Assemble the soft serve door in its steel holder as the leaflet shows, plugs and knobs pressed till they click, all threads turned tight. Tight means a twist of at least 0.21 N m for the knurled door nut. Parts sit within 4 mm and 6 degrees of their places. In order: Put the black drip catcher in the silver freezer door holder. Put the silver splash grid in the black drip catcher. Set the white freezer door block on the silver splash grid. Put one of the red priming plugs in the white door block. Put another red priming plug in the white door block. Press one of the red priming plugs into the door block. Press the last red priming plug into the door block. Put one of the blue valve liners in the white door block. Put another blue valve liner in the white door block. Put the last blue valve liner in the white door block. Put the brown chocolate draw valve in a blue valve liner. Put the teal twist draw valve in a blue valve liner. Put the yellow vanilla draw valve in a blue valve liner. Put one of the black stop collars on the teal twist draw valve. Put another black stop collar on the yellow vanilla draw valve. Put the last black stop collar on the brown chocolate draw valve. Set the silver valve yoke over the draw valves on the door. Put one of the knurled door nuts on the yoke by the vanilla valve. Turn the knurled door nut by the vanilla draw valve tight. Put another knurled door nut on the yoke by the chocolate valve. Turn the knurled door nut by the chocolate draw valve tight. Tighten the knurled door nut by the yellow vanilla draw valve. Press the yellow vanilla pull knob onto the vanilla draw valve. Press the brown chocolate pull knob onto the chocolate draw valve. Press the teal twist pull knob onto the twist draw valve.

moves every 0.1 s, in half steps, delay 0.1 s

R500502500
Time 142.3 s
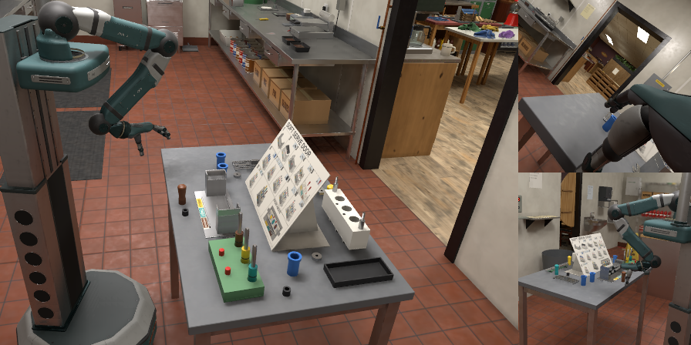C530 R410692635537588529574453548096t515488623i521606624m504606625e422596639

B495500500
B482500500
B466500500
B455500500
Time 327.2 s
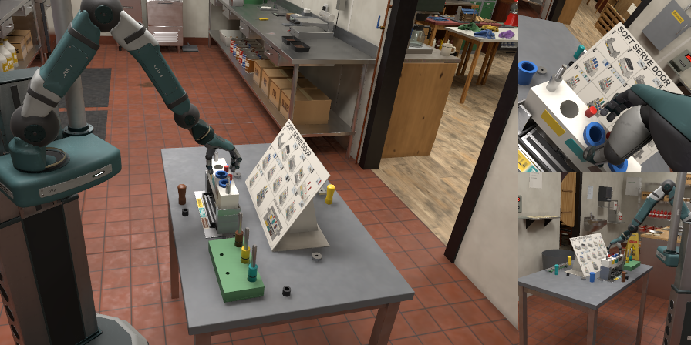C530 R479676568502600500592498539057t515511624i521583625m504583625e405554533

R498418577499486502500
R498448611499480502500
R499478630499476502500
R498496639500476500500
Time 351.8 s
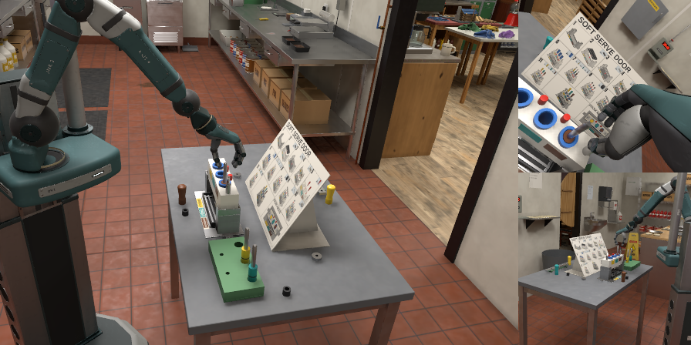C530 R485661546504600500597496523032t515524624i521570625m504570625e395547523

R542514370499530502500
R540516363499530502500
R541516359499530502500
R541516359499528502500
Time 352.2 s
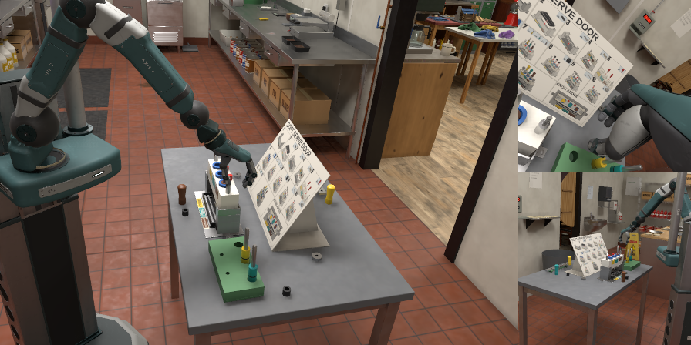C530 R494663521502600500600498501032t515523624i521570625m504570625e400549517

R541516359499528502500
R541516359500526500500
R539518367500524500500
R533522382500520500500
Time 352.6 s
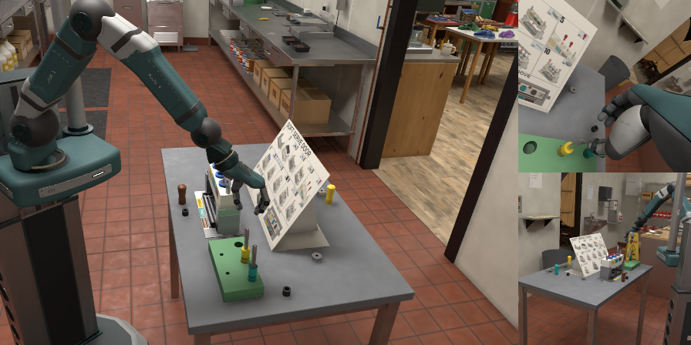C530 R503666493500600500598500482032t515523624i521570625m504570625e408554507

R524526411500514500500
R513526445498508499500
R506520472498504499500
R501510487
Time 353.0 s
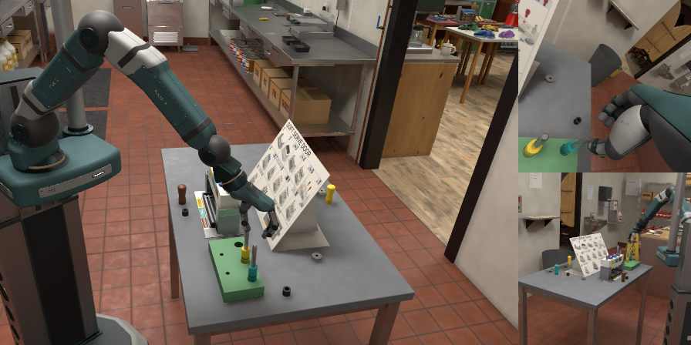C530 R508670478500600500596500473032t515523624i521570625m504570625e415560500

hold
hold
R500502500
R500512500
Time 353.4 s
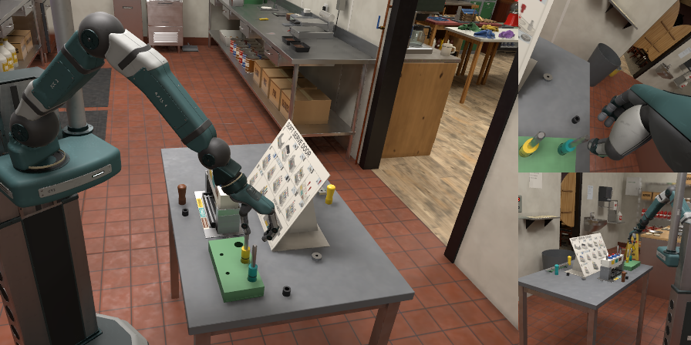C530 R508671477500600500596500472032t515523624i521570625m504570625e415561499

R500530500
R498546499t501503500i500499500m500499500
R500554500t501507499i499496499m500498499
R500552500t500501500i500499500m500499500
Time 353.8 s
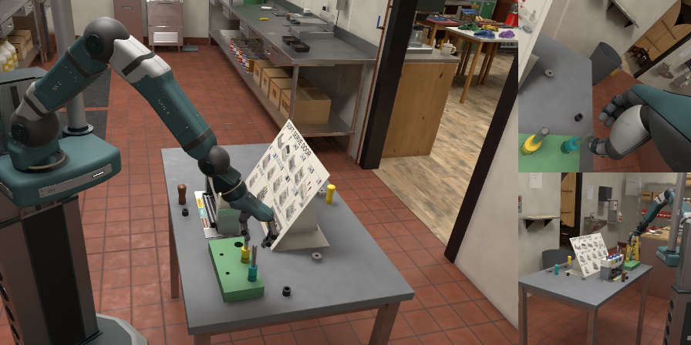C530 R508678477500600500596500473030t515525624i521570625m504570625e418563499

R500540500t500504500i500497500m500498500
R500524500t500499500i500501500m500501500
Rt500505499i500497499m500498499
Rt500501500i500499500m500499500
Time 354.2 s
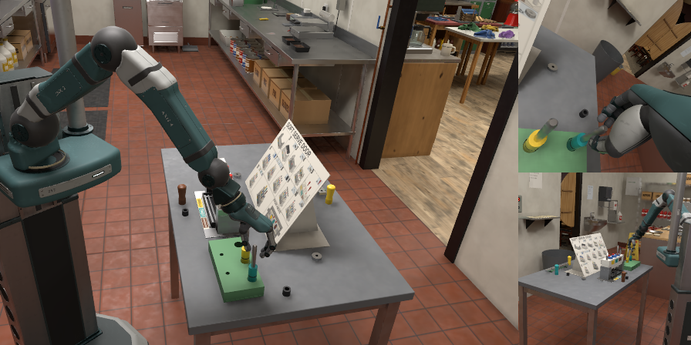C530 R508685477500600500596500473026t515528624i521568625m504569625e422568498

Rt500504499i500497500m500498500
Rt500502501i500498501m500496501
Ri500497501
Rt500501501i500496500m500495500
Rt500504500i500494500m500494500
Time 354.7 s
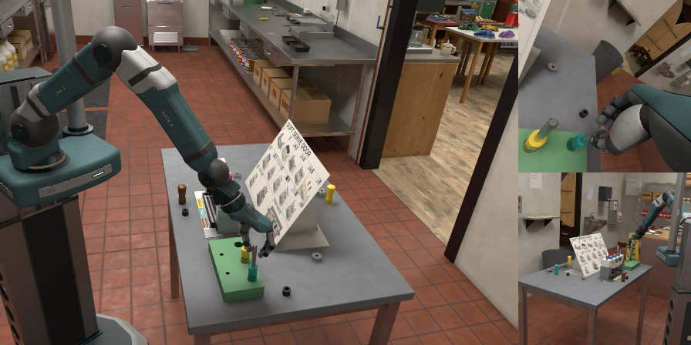C530 R508685477500600500596500473018t515531624i521564626m504564626e422568498

Rt500504500i500494500m500495500
Rt500504500i500495500m500495500
Rt500504500i500494500m500495500
Rt499500500i500499500m500495500
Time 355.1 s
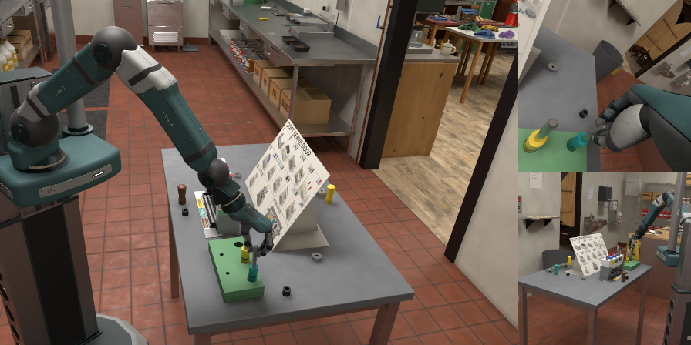C530 R508684477500600500596500473008t516535625i521558626m504558626e422568498

Rm500494500
Rt500503499i500496499m500499499
Rt501509498i500493498m500500499
Rt501512497i499492498m500500499
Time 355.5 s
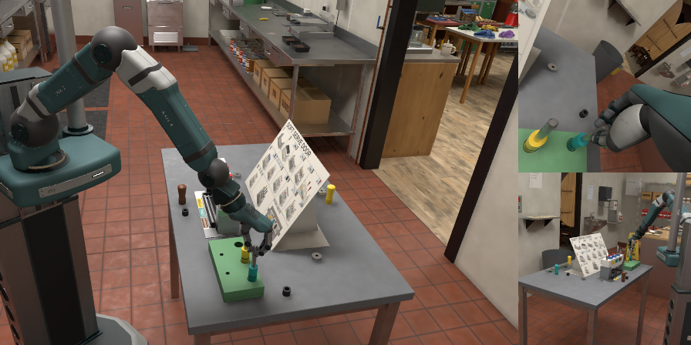C530 R508684477500600500596500473006t515534625i521556626m504554626e422568498

Rm500498499
Rm500497498
hold
Ri500492497
hold
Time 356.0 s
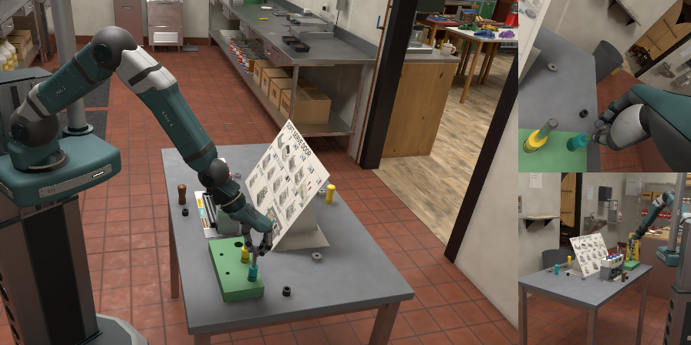C530 R508684477500600500596500473004t515536625i521555626m504555625e422568498

hold
R498484499
R497462501t502511496
R487430506t503511496
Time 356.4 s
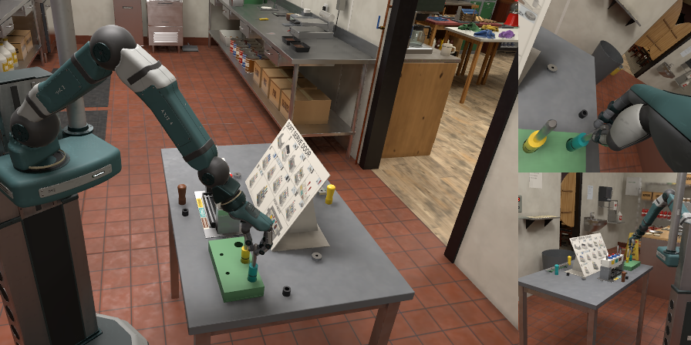C530 R508682477500600500596500473003t514536625i522554626m504555625e421567498

R471412514500500500500
R438430534500498500500t503512496i498491496m500497499
R407464552500494500500
R393490561499494502500
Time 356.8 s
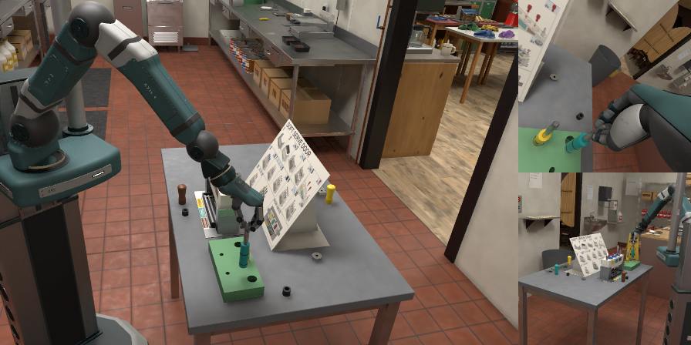C530 R498667482501600500596499474003t515537624i521555626m504554625e410556502

R389498564501492503500
R395496573501490503500
R404490581499486502500
R428478597499480502500
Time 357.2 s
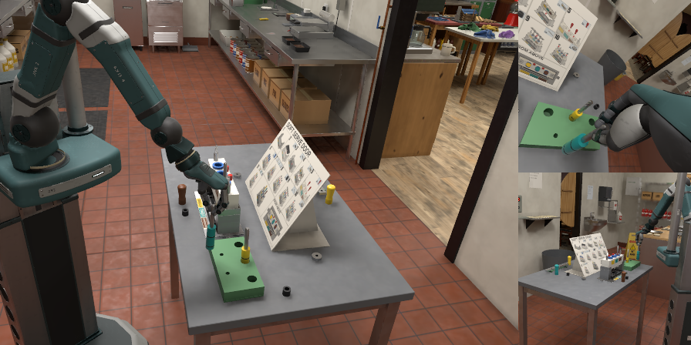C530 R476666495501600500598499480003t515537624i521555626m504554625e394546508

R456464609501474503500
R478454618501470503500
R492448621502468501500
R493446624502468501500
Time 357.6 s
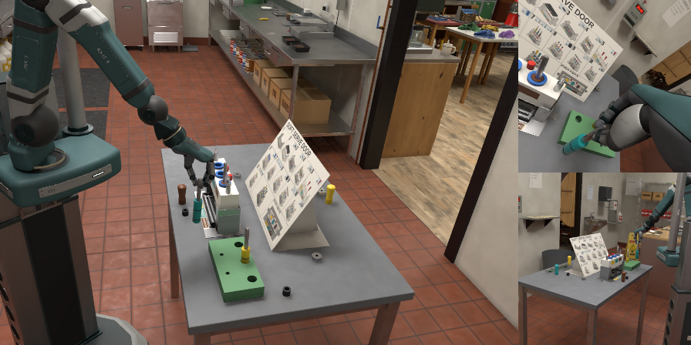C530 R467657517501600499600499499003t515537624i521555626m504554625e379541514

R492446626502468501500
R494448626502468501500
R504454628502468501500
R528468627502472501500
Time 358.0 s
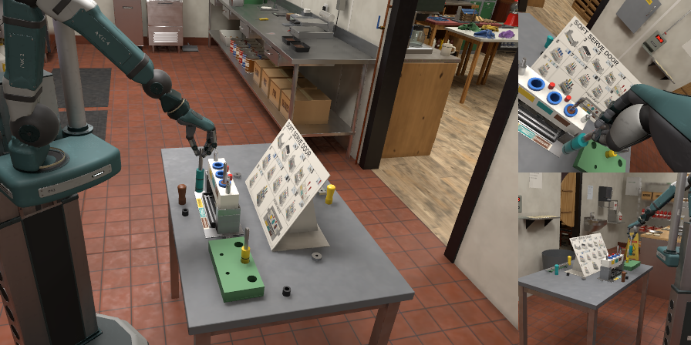C530 R465646541501600499598499522003t515537624i521555626m504554625e370540517

R551482618502476501500
R559498602502482501500
R554508581503488499500
R537514553503494499500
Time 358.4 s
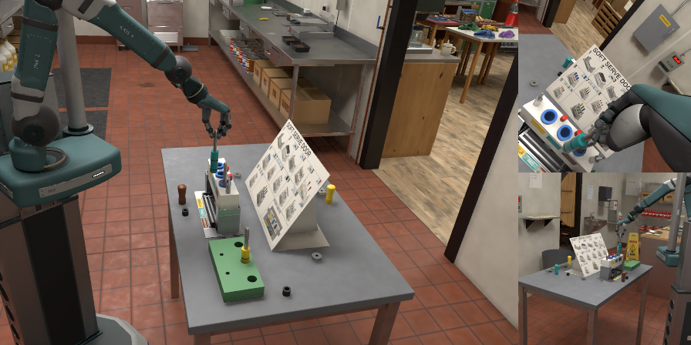C530 R475643562500600499593500537003t515537624i521555626m504554625e379542522

R521516529
R508512514501498498500
R502506507
hold
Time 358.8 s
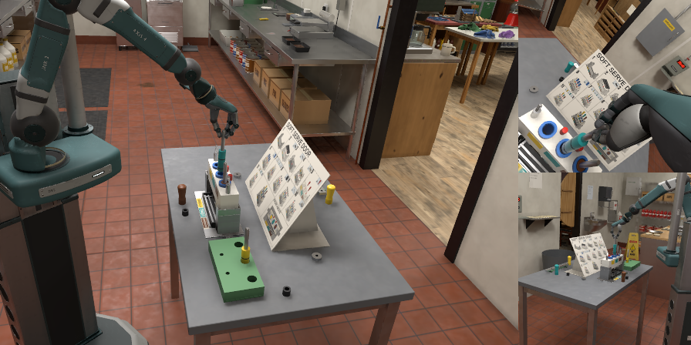C530 R479645568501600499592499539003t515537624i521555626m504554625e386544525

hold
R500502500502502501500
R501506498503506503500
R501510496505508504500
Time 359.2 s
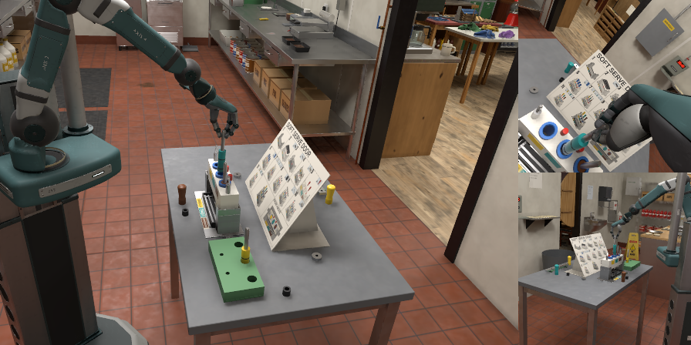C530 R479645568501600500592499538003t515537624i521555626m504554625e386544525

R501512496503506503500
R501512498
R500512500i499489496
R500514500
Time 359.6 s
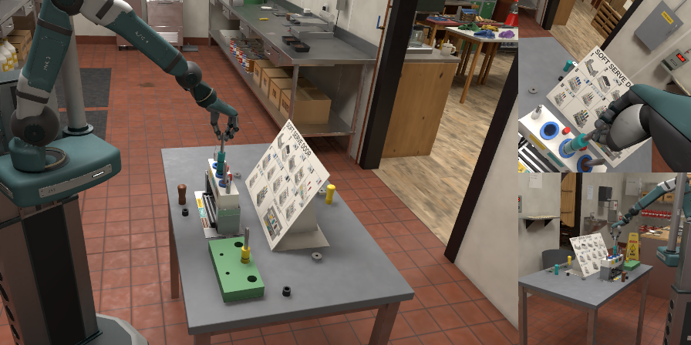C530 R479648568499600502594501535003t515537624i521555626m504554625e388544526

R500514500
R498512499
R498512499
R500512500
